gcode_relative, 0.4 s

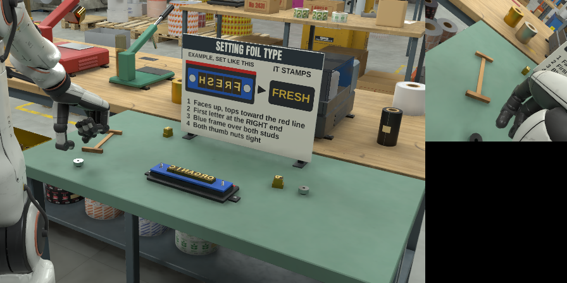R 526 179 61, -1 0 -100, 99 -15 0, 18, tips 24 39 154, 24 95 157, 9 62 106, -14 57 94, -30 56 85. Base. Camera -450 -521 553, 88 31 -37, 35 -94 4

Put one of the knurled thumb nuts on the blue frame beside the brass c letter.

G91 G1 X9.5 Y9.8 Z-37.5 A0.0 B0.0 C0.0 S15.6
M100 (thumb) 0.5 3.8 0.3
M100 (index) 0.0 -3.1 -0.1
